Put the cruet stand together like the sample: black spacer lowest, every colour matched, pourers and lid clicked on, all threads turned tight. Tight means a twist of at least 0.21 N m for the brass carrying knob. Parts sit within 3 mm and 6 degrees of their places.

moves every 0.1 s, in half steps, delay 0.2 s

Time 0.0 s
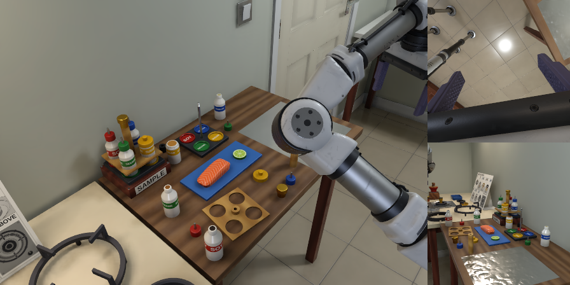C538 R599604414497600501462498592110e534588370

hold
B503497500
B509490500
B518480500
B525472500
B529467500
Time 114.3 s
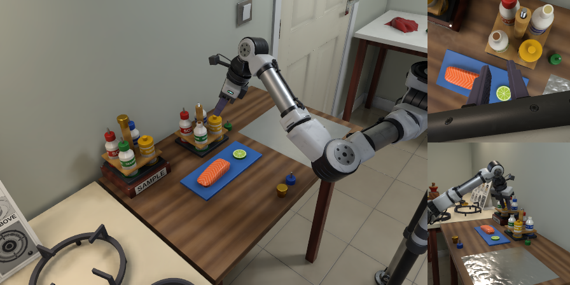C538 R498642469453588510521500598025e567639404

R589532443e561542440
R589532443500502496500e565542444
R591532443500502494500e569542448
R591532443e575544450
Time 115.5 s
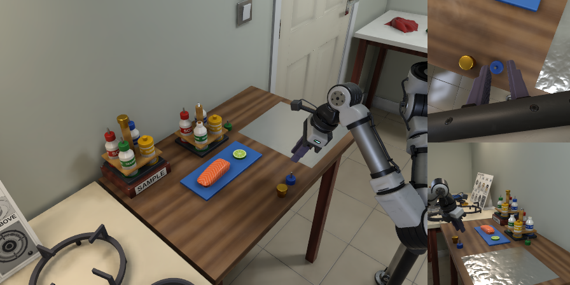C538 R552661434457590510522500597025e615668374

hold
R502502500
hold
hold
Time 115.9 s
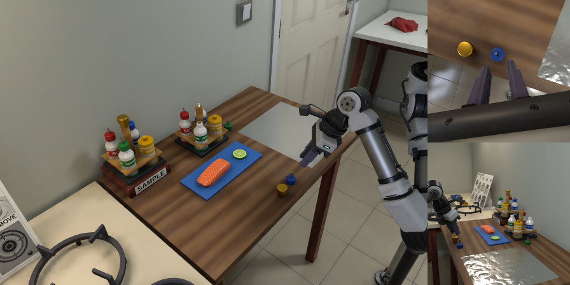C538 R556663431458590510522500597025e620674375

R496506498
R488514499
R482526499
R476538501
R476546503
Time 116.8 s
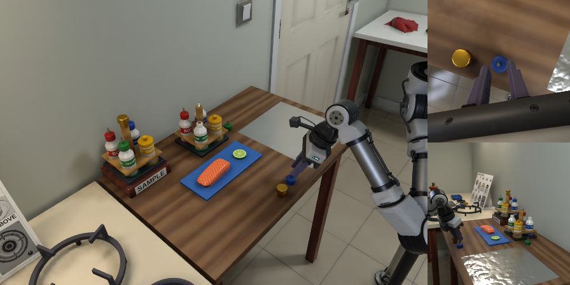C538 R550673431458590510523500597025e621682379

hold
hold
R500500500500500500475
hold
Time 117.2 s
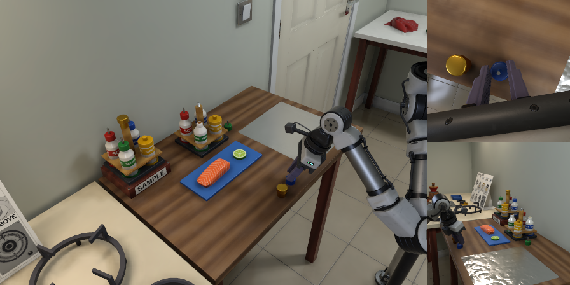C538 R548677432458590510523500597025e622685381

hold
hold
hold
hold
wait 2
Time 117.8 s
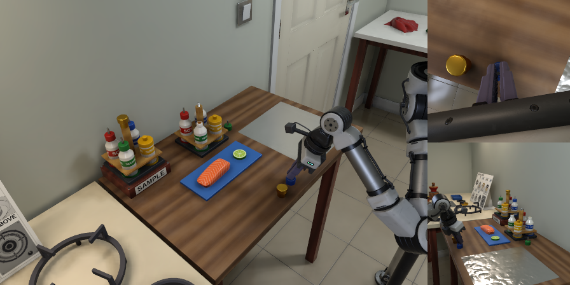C538 R548677432458590510523500597006e622685381

R500486500e497480486
R496472504e485462479
R481458519e462432470
R464450538e442402465
R447448553e428376468
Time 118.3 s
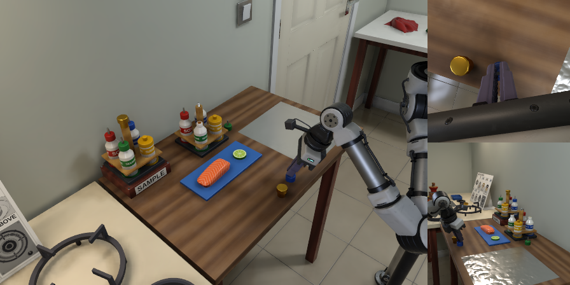C538 R548673433458590509523500597006e621681379

R438452564e425364480
R432454570500502502500e424364498
R432454572e419396523
R430454572502502502500e414430545
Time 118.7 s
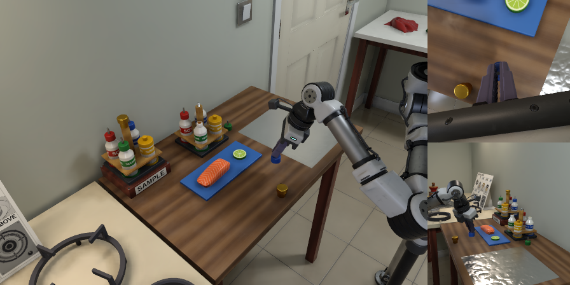C538 R538664443459591509523501597006e606656373

R430454572
R432454570500502500500
R432454570
R432454572500502502500
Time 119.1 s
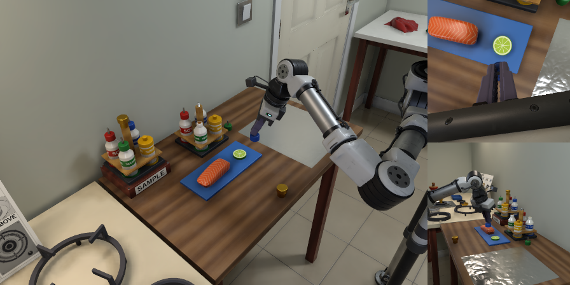C538 R521653460459591511525500597006e588638381

R432454572e442454568
R432454570500502502500
R430454570
R430458570500502502500
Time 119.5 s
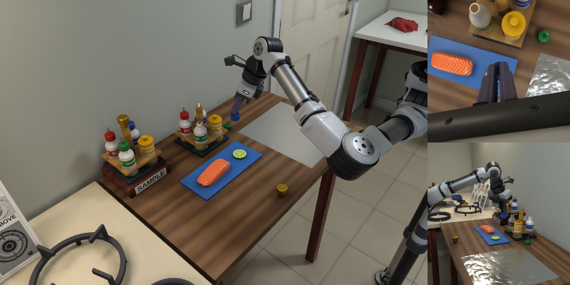C538 R507643475459591511526500597006e573628396

R432462570
R432480568498502502500e467470584
R436502564e474482576
R451534549500502502500e481506551
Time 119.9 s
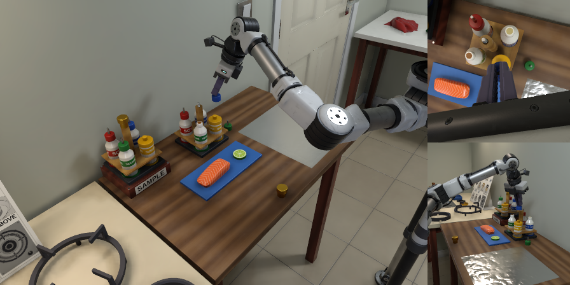C538 R492634491459591512528500596006e562620414

R468558530
R483556513
R494540504
R500520500
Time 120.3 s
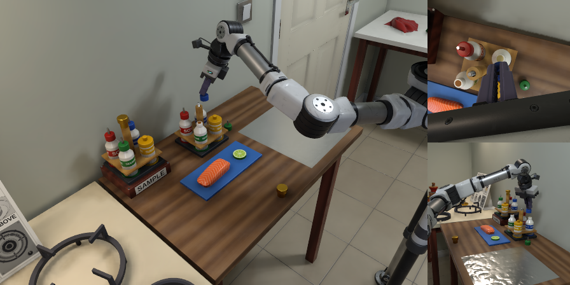C538 R483640499459590512528500596006e558620426

hold
hold
R492502500
R486506503
R482508503
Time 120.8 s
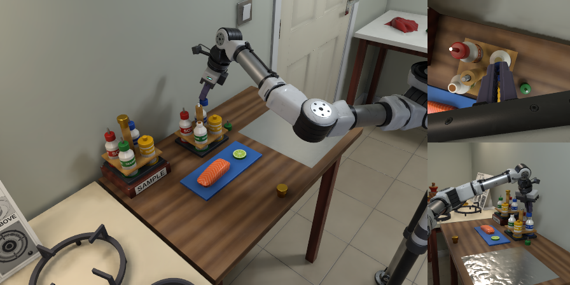C538 R482645500459590512529500596006e557623425

R482508503502500502500
R488512501
R496516500
R500518500
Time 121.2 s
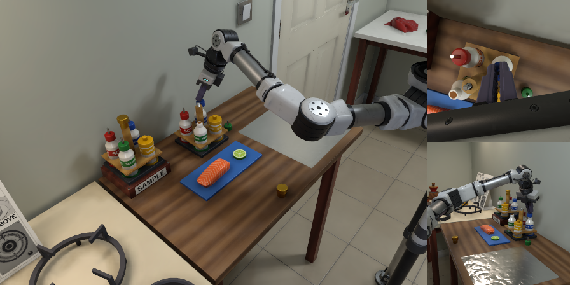C538 R479646501459590512529500596006e557624427

R500518502
R500520500
R500524500
R500534500
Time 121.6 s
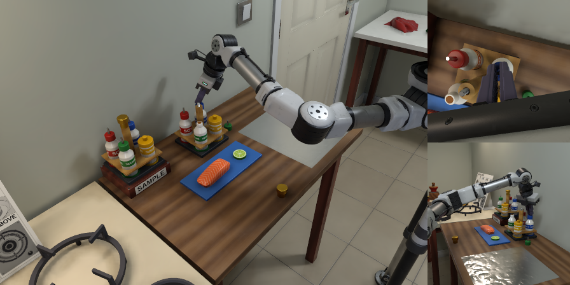C538 R478650501458590513528499596006e557626427

R500540500
R500540500498500494500
hold
R498532500
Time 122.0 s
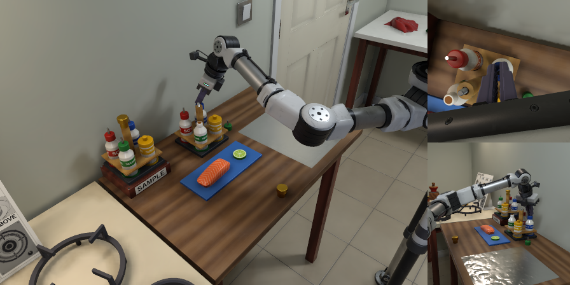C538 R479650501456589514528499596006e557627426

R498524500
R498514500
R500508500e498490506
R500506500
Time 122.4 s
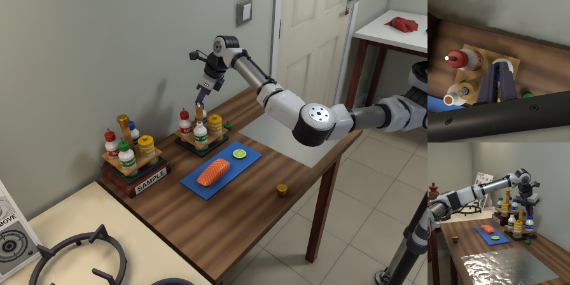C538 R478650501457589514528499596006e557627426

hold
hold
R500500500500500500500
hold
hold
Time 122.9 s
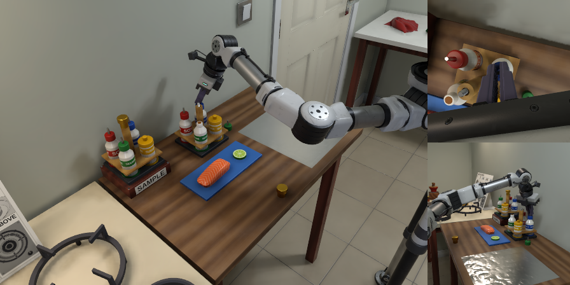C538 R478650501458590513528499596006e557626427

hold
R500500500500500500511
hold
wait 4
R502498500
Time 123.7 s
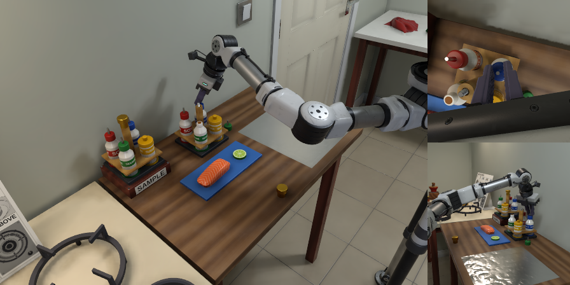C538 R478650501458590514528499596017e557626427

R506490498
R516478495498500498500
R528466492
R542470496500502500508
R558502503502504502500
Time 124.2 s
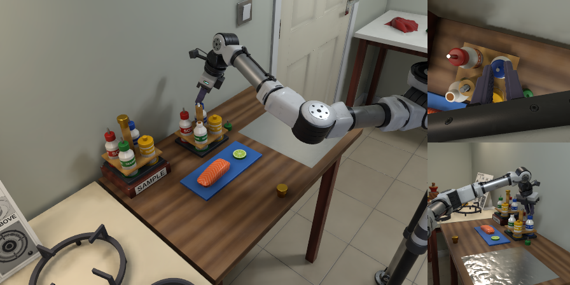C538 R480648501458590513528499596017e557625426

R569538508500506502500
R575560512500506502500e515536455
R577564512500506502500
R575562510500506500500
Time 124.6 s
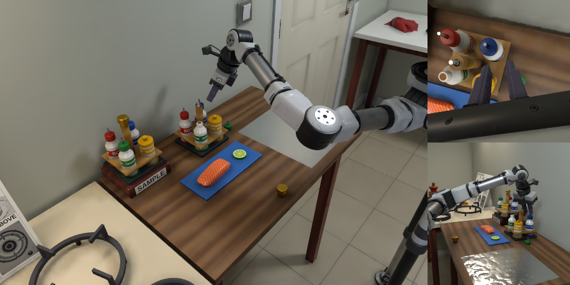C538 R492648501458589514531500595025e559627420

R563552508500506500500
R543536508
R524520505500502500500
R510510501500502500500
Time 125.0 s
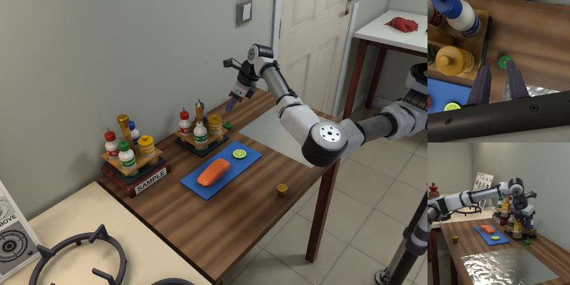C538 R507660503457589516535500594025e562634413

hold
R500500500
hold
R498502502
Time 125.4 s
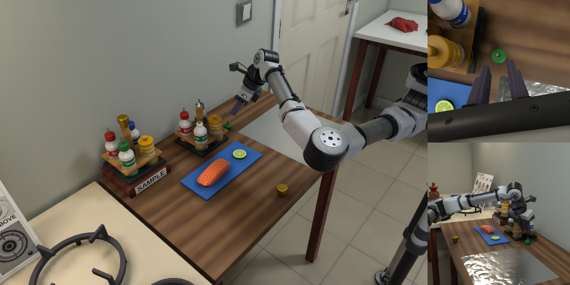C538 R510663503457589517536500593025e562636411

R494510502
R488522503
R482536505
R478544507
R478546507
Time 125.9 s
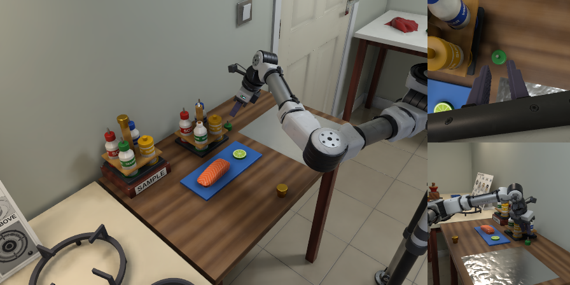C538 R509665504457589516536500593025e562637412

R480542505
R484532505
R488520503e500504502
hold
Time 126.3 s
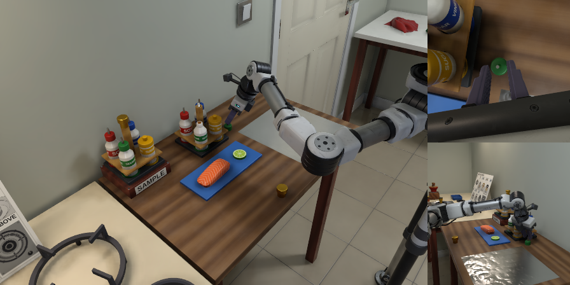C538 R504675505457589517536500593025e562642414

R500502500
hold
R500500500500500500475
hold
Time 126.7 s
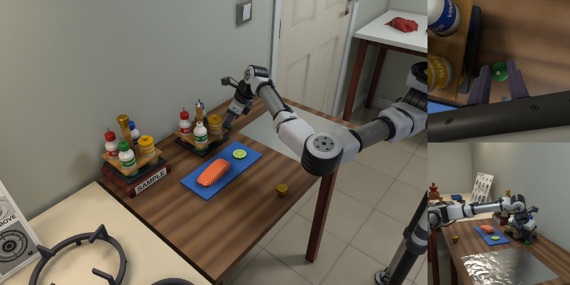C538 R503677506457589517536500593025e562643414

hold
hold
hold
hold
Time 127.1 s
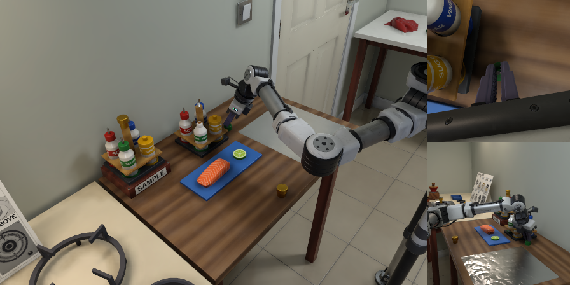C538 R503677506457589517536500593006e562643414

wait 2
R500486500
R500468500
R500440500500498500500
R498416500
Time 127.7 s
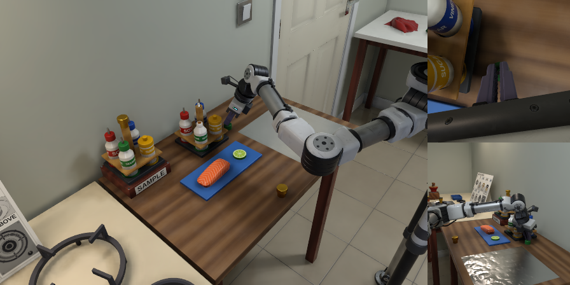C538 R503675506457589517536500593006e562642414

R498398500500496500500
R496392496500494500500e495434514
R487394481500492500500e500434506
R476402463500490500500
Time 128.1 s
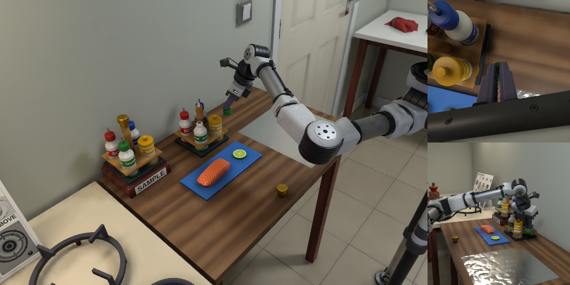C538 R502657506456589516534500594006e560634416

R460424438500488500500
R449450421500484500500
R443474409500484500500e516486469
R443494409500484500500e514496471
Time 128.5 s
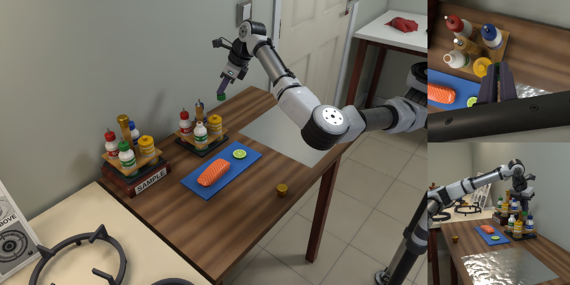C538 R496638496456589512527500596006e561622416

R449520421500486502500e512512471
R460542438498490502500e510524473
R478546463498494500500e507524482
R491534486
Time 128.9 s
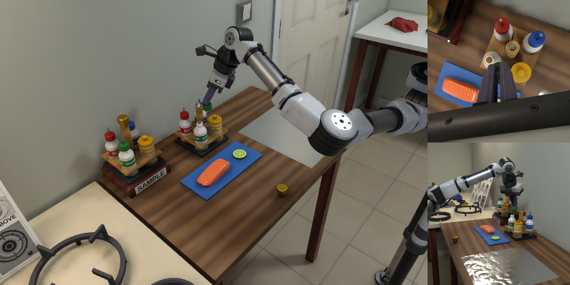C538 R486638480455589508517499599006e564622410

R498520498
R500506500
hold
hold
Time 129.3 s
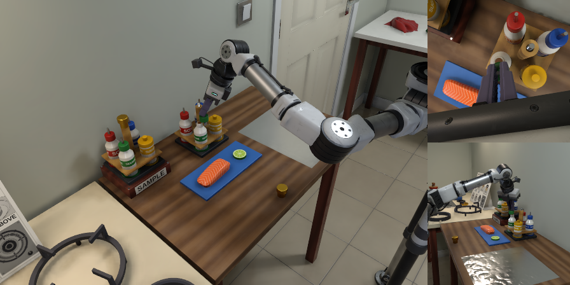C538 R483645475454589506514500599006e565626408

hold
R494502500
R486504501502500502500
R480506501
R482508501
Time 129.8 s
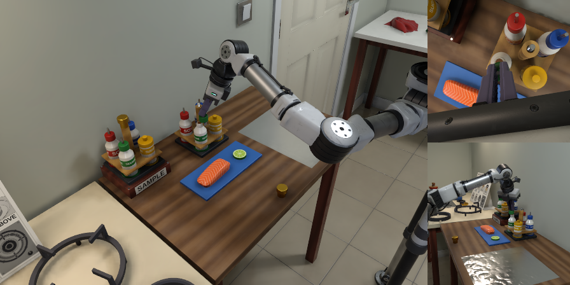C538 R482645475454589507514500599006e565626408

R488512503
R496516502
R500518500
R500518500
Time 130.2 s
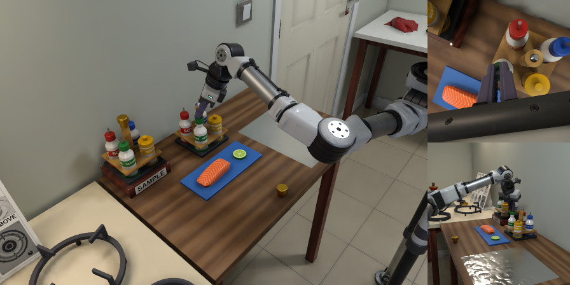C538 R479647475454588507514499599006e564627409

R500520500
R500522500
R500530500
R500536500
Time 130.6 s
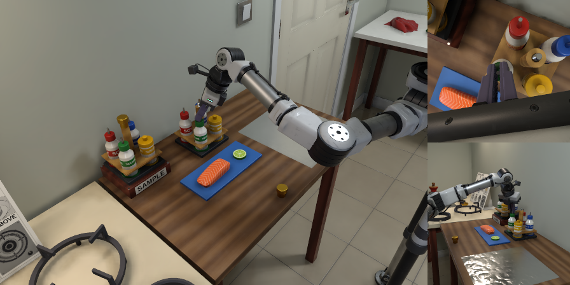C538 R479650475453588507514499599006e564629409

R500538500
R500534500500500494500
R498528500
R498520500
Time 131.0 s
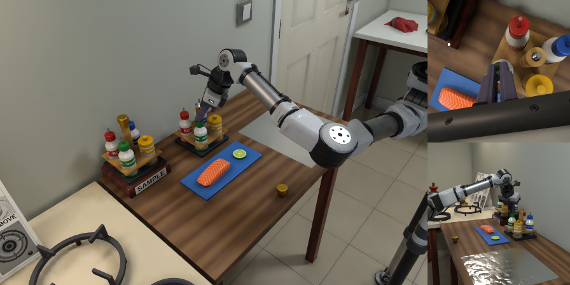C538 R479650475451587508514499599006e564630408

R500512500
R500504500
R500502500
hold
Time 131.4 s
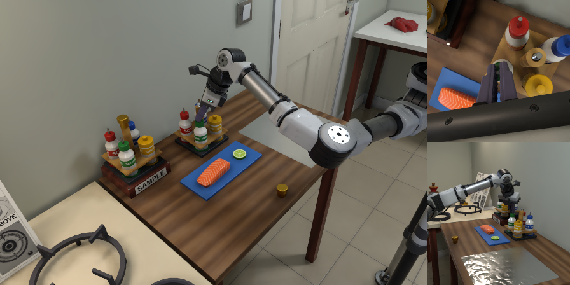C538 R479650475452587508514499599006e564630408

hold
R500502500500500498511
hold
hold
hold
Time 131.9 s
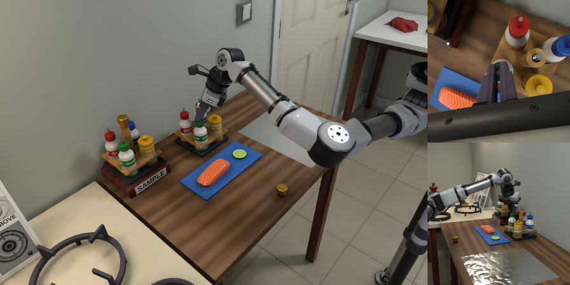C538 R479650475453588508514499599006e564630409

hold
hold
R502496500e500490500
R508486498e504484494
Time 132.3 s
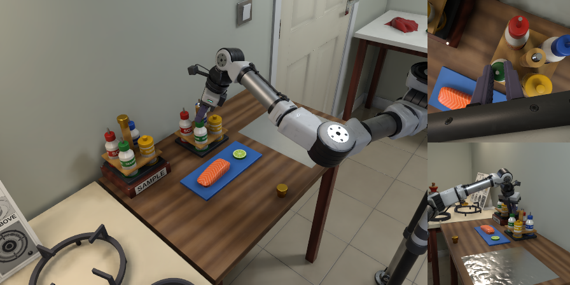C538 R479650475454588508514499599017e564630409

R520470493
R533456488500500498500
R547466473500500494532
R559492452497498488500
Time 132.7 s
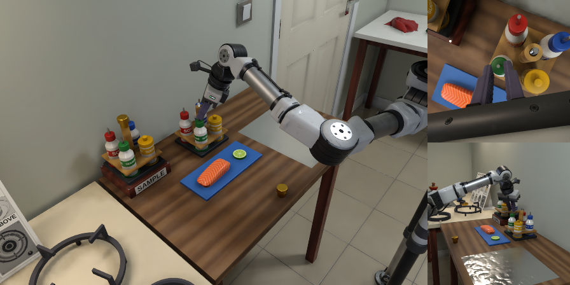C538 R482646474454588508514499599017e565627407

R568518436497498484500
R572530430499500482500e543520439
R572534428499500480500e549516439
R574534426497500480500e555500439
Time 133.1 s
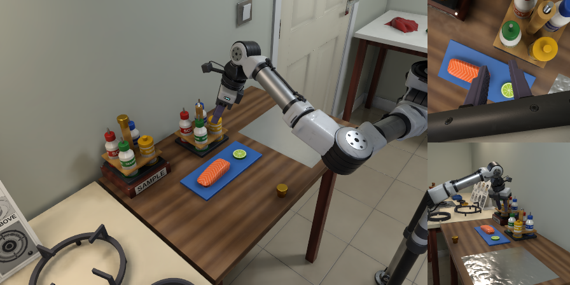C538 R495645464461592506513499599037e570627399

R574534426497498480500e559492440
R574530426497498480500e565492440
R574534426497500480500e569484444
R574534426497500480500e571486448
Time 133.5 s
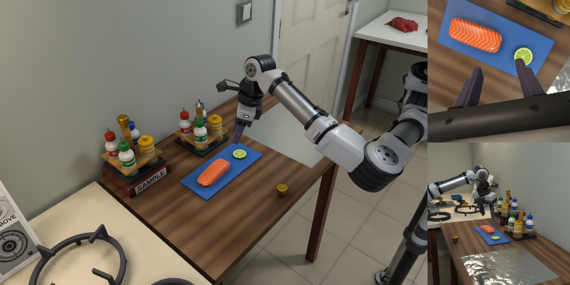C538 R511652448474596504513499599049e582628386

R576532425497500480500e571482454
R574532426497498480500e574482458
R570530430497498482500e568494464
R564528436499500482500e560506470
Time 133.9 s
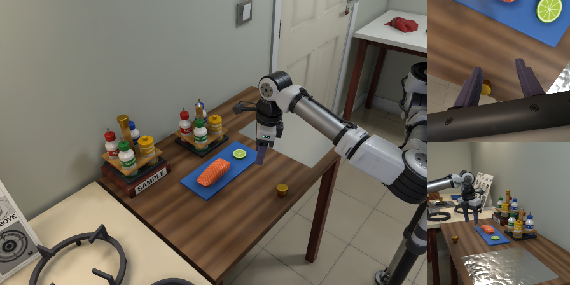C538 R525659435486599502513500599049e597626375

R551522449499500486500e547506479
R534514466497500490500e535492486
R519508481e522486493
R508504492
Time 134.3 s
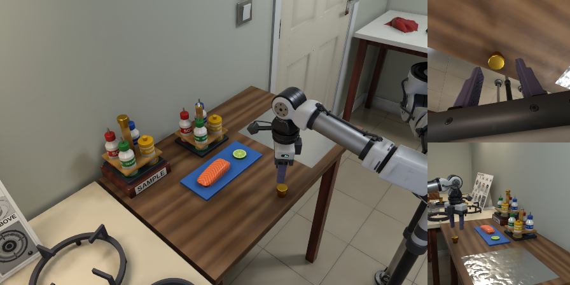C538 R539664421497600501512499599049e610626368

hold
hold
hold
R500508502
R500518502
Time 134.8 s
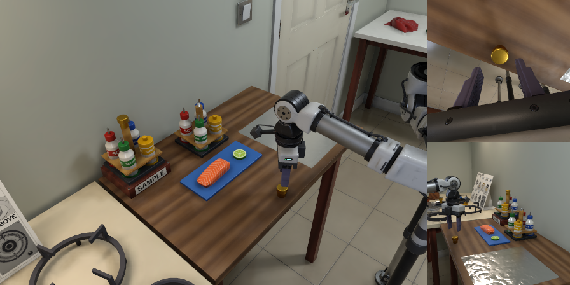C538 R541666419499600500512500599049e613624367

R498532502
R498542502
R500546502
R500546502e500516500
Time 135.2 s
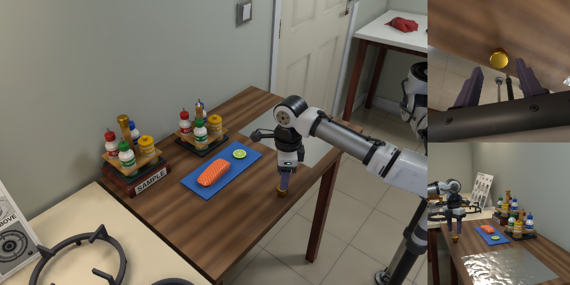C538 R541669419499600500512500599049e613626367

R500536502e500512500
R500524500500500498500
R500512500
hold
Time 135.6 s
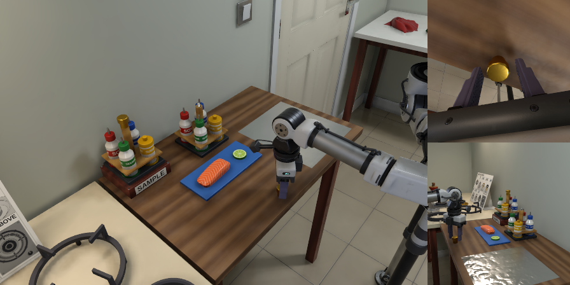C538 R541679420500600500512500599049e613630367

hold
R500498500500500500473
hold
hold
hold
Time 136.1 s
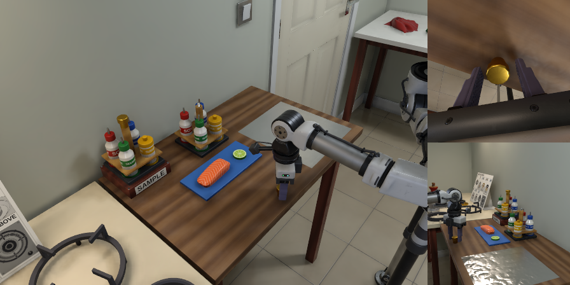C538 R541680420501600500512500599049e613631367

hold
hold
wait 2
R498488500
R496472504500498502500
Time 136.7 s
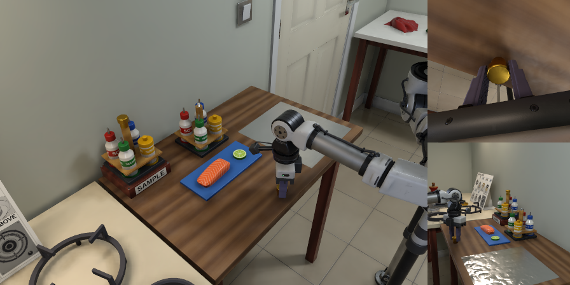C538 R541680420501600500512500599031e613631367

R485456519500488502500
R470448536500478500500e455466521
R457450551500470498500e438458532
R449454559500464500500e432462538
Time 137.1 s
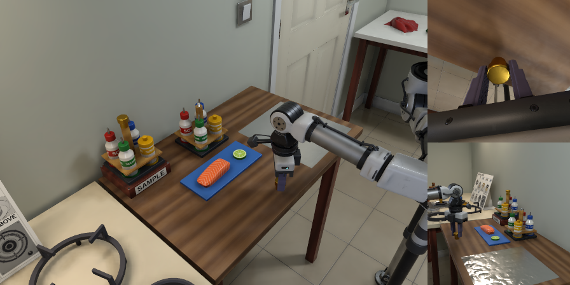C538 R539673422500600500506500600031e611629368

R449458561500462502500e436468540
R451460559500462502500e438468544
R451460557500462500500e441468548
R451460555500460500500e445466549
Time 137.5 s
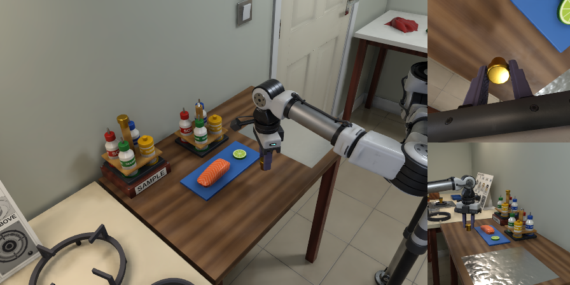C538 R528664434500600500480500598031e597621375

R453462555500462500500e449468551
R453462555500462502500e451470553
R453462555500462502500e453472555
R453462555498462502500e455472559
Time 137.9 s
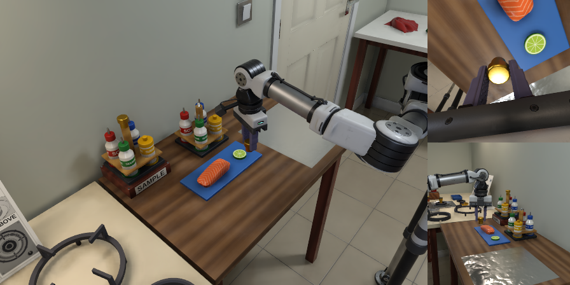C538 R518655446501600500453500588031e585614386

R453462555498462500500e458474563
R455462555500462500500e462474564
R455462555500462502500e464476566
R453462555500462502500e466478570
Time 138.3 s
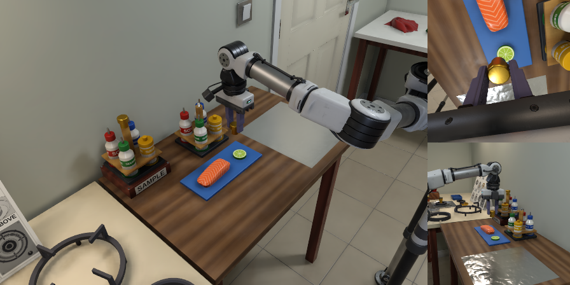C538 R508647458501600500430501571031e575608399

R453462555500462502500e466478574
R453462555500462502500e469482578
R453460557500462502500e471482586
R451460557500462502500e474482596
